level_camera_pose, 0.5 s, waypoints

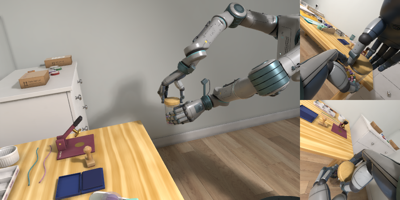R 55 362 1018, -1 100 1, -97 -1 23, 62, tips 16 9 123, 21 86 123, 4 85 123, -13 77 119, -27 79 107. L 53 417 1016, -84 31 45, 47 -2 88, 62, tips 14 -7 123, 20 -83 123, 4 -84 123, -13 -84 120, -28 -79 107. Camera 493, -4 33 94, 99 11 0
R514591504499600501403499523062t500500500i500500500m500500500r500500500l500500500 L513604504416531545547498588062t500500500i500500500m500500500r500500500l500500500

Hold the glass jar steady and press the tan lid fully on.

R514595504499600499402499522047t502541487i499473498m501485498r501497500l500501500 L513603504416531545547499588047t503460489i500524498m501514498r501505500
